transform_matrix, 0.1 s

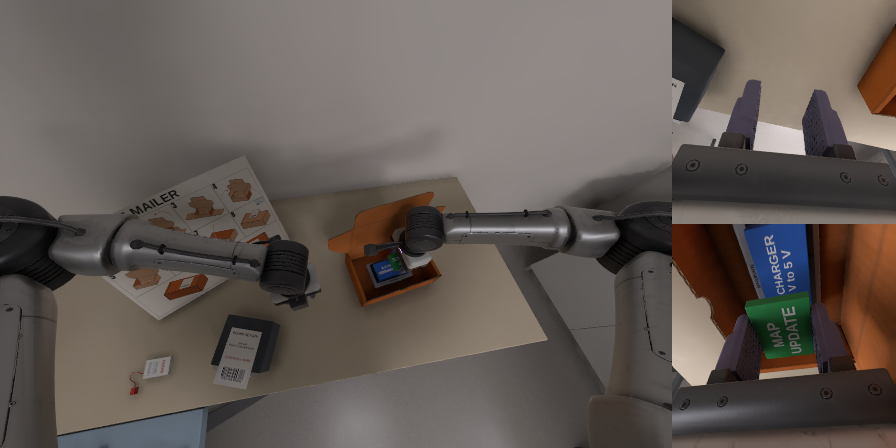R 415 -221 102, 0 0 -100, 99 15 0, 46. L 358 53 148, 0 0 -100, 15 -99 0, 40. Base. Head -9 60. Camera 226 -10 678, 49 -8 -87, -16 -99 0
right matrix: -0.150 0.989 0.002 0.415 0.989 0.150 -0.001 -0.221 -0.002 0.002 -1.000 0.102; gripper: 0.046
left matrix: 0.989 0.150 -0.004 0.358 0.150 -0.989 -0.003 0.053 -0.005 0.003 -1.000 0.148; gripper: 0.040
base: 0.000 0.000 0.000
head: -0.158 1.049

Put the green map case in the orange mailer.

right matrix: -0.158 0.987 0.002 0.417 0.987 0.158 -0.001 -0.205 -0.002 0.002 -1.000 0.101; gripper: 0.043
left matrix: 0.989 0.150 -0.004 0.358 0.150 -0.989 -0.004 0.053 -0.005 0.004 -1.000 0.148
